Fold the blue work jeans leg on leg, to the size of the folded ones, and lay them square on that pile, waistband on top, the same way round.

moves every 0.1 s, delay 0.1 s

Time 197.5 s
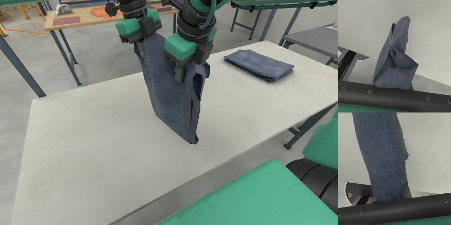C547 R508563340489596526568488572015e606511328 L486563361523597494568488572012e416510290 E474546

R486488493497487503500 L477487483497487502500e484488486
R485489492497487502500 L477489482497488501500e481493487
R484489493498487502500 L477489481497487501500e476499488
R482489493498487502500 L476490481497487501500
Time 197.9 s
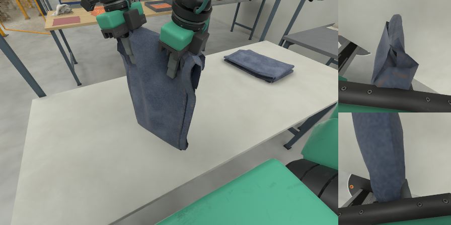C547 R502558338482596519555494583015e604511330 L477558355521598494555493584012e408504283 E474546

R481490492498486502500 L475490480497487501500
R480492492498486501500 L475491480497487501500
R480492492498486501500 L475491479498486501500e480491479
R479492492498486501500 L474492479498487500500e480491478
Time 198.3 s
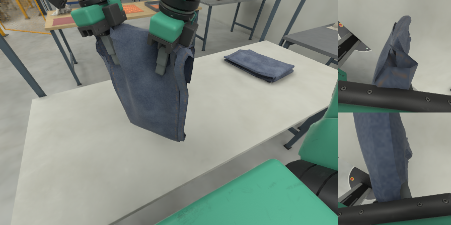C547 R494555336477597513538497592015e599510332 L467555347520598495537497593011e398502276 E474546

R479493492498486501500 L474493479498487500500e480492477
R477494492499485501500 L474494478498486500500e479493476
R476495493499486501500 L474494478499486500500e480494475
R476495492499486501500 L474494478499486500500e480495474
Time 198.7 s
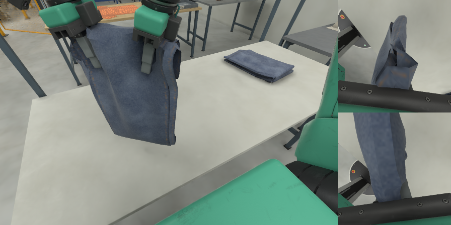C547 R484553334475597505516499599015e589508337 L455553338520598497516500599011e387497263 E474546

R476496492500486501500 L474495478500487500500e481496474
R475496492500486501500 L475496479500487500500e481497474
R474496492500486500500 L474497478500487499500e482498473
R472496492500486500500 L474497478499487499500e482499472
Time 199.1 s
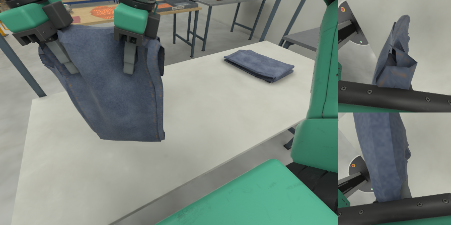C547 R476552332474596500499500600015e582507340 L446552331520598501499499600011e381496254 E474546

R472497491500486501500 L474497478500486500500e483500471
R471497491500486501500 L473496478500486500500e484500471
R471498491500486501500 L473497477500487500500e484501470
R470497490500486501500 L474497477499487500500e483506472
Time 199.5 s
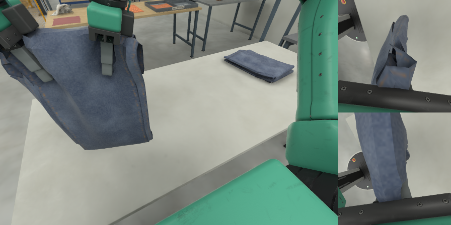C547 R462551329475597494477500597015e566507343 L433551322520598505477500597010e372495237 E474546

R469497490500487500500 L474497477500487500500e478514475
R468497490500487500500 L473497477500487500500
R468498490500486501500 L473498477500486500500
R471499490500487501500 L476498479500487500500
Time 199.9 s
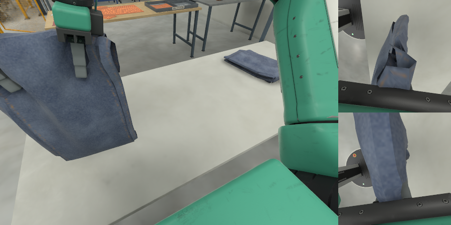C547 R451551326476597490462500592015e555507344 L423551314519598508462500592010e366499228 E474546

R475498491500489501500 L481497482500489500500
R481497493500492501500 L486497486499492500500e488514486
R488498495500494501500e483501498 L490498490499495500500e490514493
R495499498 L496499495
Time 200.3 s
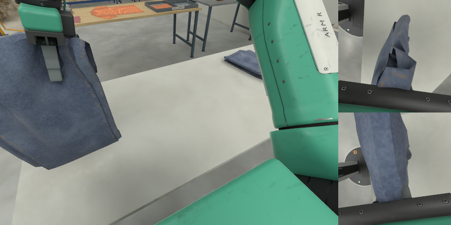C547 R439551323478597487448499585015e543509345 L414550307518598511447500585010e361503219 E474546

R500498499 L500498498500499500500
hold
hold
hold
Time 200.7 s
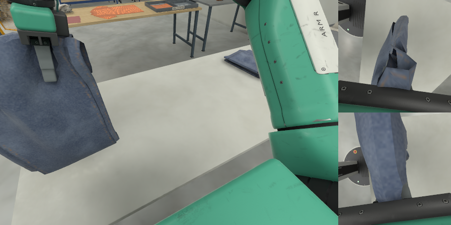C547 R438550322477596486446499584015e541508344 L412550306517598511445500584010e359505218 E474546

hold
hold
R502497500
hold
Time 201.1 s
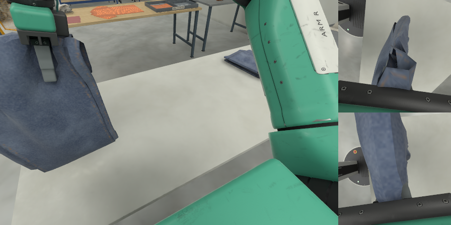C547 R437550322478596486446499584015e541508344 L412550306517598511446500584010e359505218 E474546

hold
hold
R502498499
hold
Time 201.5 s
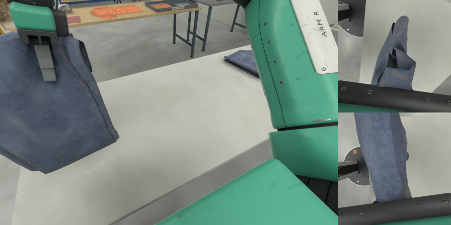C547 R437550322478596486446499584015e541508344 L412550306517598511446500584010e359505218 E474546

hold
hold
hold
hold
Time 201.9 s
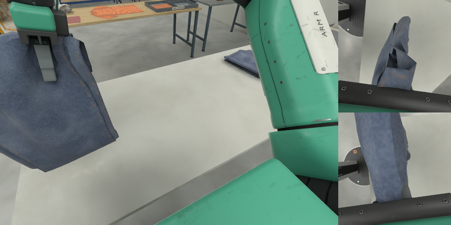C547 R438550322478596486446499584015e541508344 L412550306517598511446500584010e359505218 E474546

hold
hold
hold
hold
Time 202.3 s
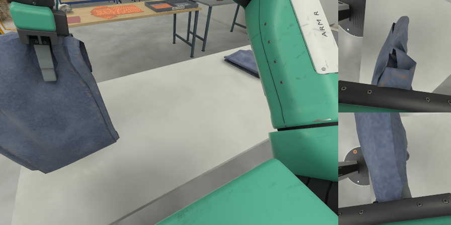C547 R438550322478596486446499584015e541508344 L412550306517598511446500584010e359505218 E474546

hold
hold
hold
E505500
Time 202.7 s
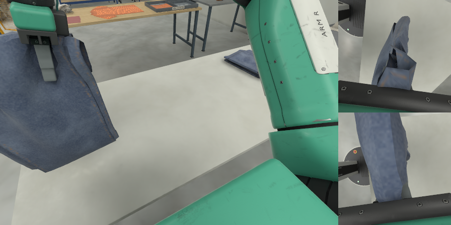C547 R438550322478596486446499584015e541508344 L412550306517598511446500584010e359505218 E474546

E525500
E552500
E572500
L502498499 E570500
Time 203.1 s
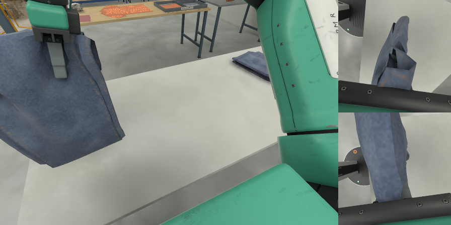C547 R445550327477596488453499588015e550508341 L418550312518598509452500588010e359505229 E479546

E548500
hold
hold
hold
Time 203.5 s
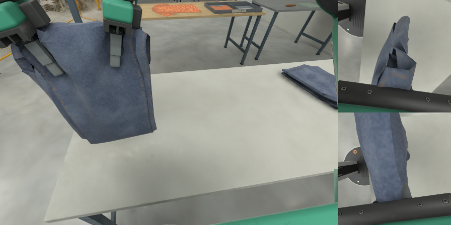C547 R469550337474596494475499597015e574508325 L440550329520598505475500597010e362505262 E493546

hold
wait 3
B500497500
B500494500
B500489500
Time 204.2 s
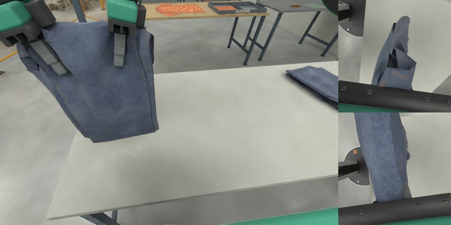C547 R470550337474597494476499597015e575508324 L441550330520598505476500597010e363505263 E493546

B501484501
B501479501
B501476501
B501472501
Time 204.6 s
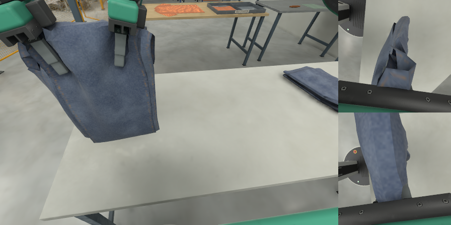C547 R471550337474596494476499597015e577508325 L441550330520598505476500597010e364505264 E493546

B501467501
B501463501
B502459501
B502455502
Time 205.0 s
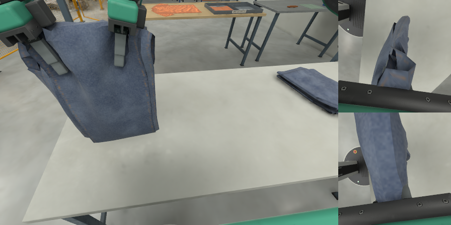C547 R470550337474597494476499597015e576508324 L441550330520598505476500597010e363505263 E493546

B502451502
B502448502
B502446502
B502441502
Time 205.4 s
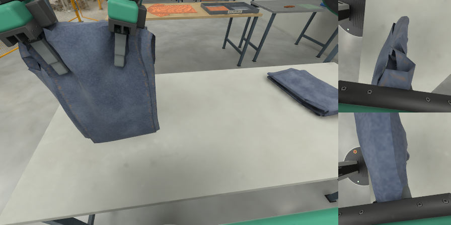C547 R470550337474596494476499597015e575508324 L441550330520598505476500597010e363505263 E493546

B502439502
B503435502
B503433502
B503431502
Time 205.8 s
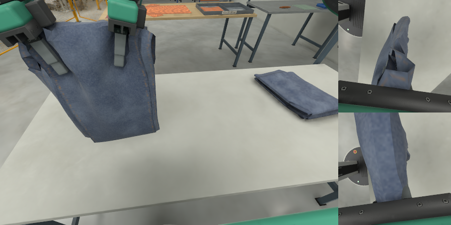C547 R470550337474597494476499597015e576508325 L441550330520598505476500597010e363505264 E493546

B502428502
B503426503
B503426503
B503423503
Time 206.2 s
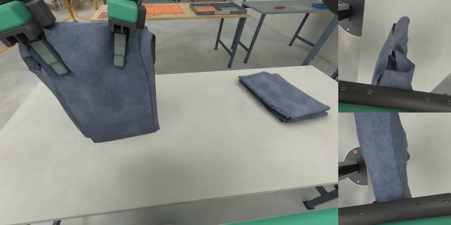C547 R470550337474596494476499597015e575508324 L441550330520598505476500597010e362505263 E493546

L501499499500500499500 B503422502
L503498499 B503422502
B503422503
B503421503
